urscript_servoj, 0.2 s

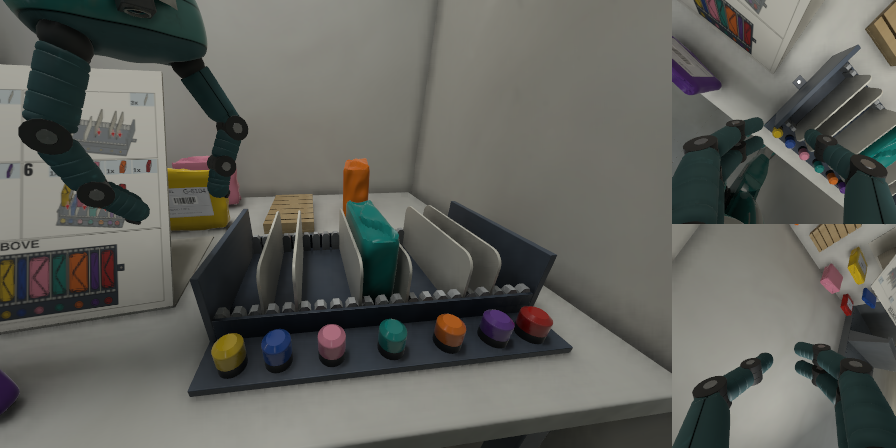R joints 167 -2 105 79 107 100 6, 541 -133 643, 73 46 -50, -66 65 -37, 23, tips 0 -21 145, 12 19 146, -12 20 147. L joints 116 61 -86 123 -77 79 37, 385 104 155, 2 0 -100, 68 -74 2, 45, tips 0 31 145, 12 -30 147, -12 -30 146. Torso joints 447. Base. Head -5 24. Camera 197 -8 203, 91 -8 -41, -9 -100 0
servoj([2.9095, -0.0404, 1.8313, 1.3727, 1.8622, 1.7486, 0.0963]) # right
rq_move(209) # right
set_thumb([0.000, -0.021, 0.145]) # right
set_index([0.012, 0.019, 0.146]) # right
set_middle([-0.012, 0.020, 0.147]) # right
servoj([2.0252, 1.0681, -1.4938, 2.1427, -1.3506, 1.3770, 0.6486]) # left
rq_move(165) # left
set_thumb([0.000, 0.031, 0.145]) # left
set_index([0.012, -0.030, 0.147]) # left
set_middle([-0.012, -0.030, 0.146]) # left
set_torso([0.447])
set_base([0.000, 0.000, 0.0000])
set_head([-0.0873, 0.4205])

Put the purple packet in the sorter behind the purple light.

set_middle([-0.012, 0.019, 0.147]) # right
servoj([2.0078, 1.2671, -1.5208, 2.2792, -1.3508, 1.3646, 0.8037]) # left
set_thumb([0.000, 0.032, 0.146]) # left
set_middle([-0.012, -0.030, 0.147]) # left
